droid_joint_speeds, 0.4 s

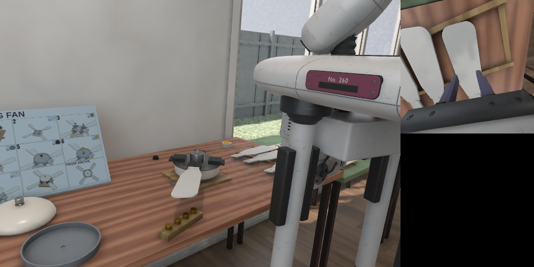R joints 82 98 -84 86 -82 97 -103, 680 -353 77, 0 1 -100, -95 -30 0, 40. Torso joints 503. Base. Camera -338 590 490, 88 -41 -25, -41 -91 4

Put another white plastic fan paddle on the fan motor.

[0.00, -0.01, 0.00, 0.01, -0.01, -0.01, -0.01, 0.18, 0.000, 0.000, 0.000, 0.000]
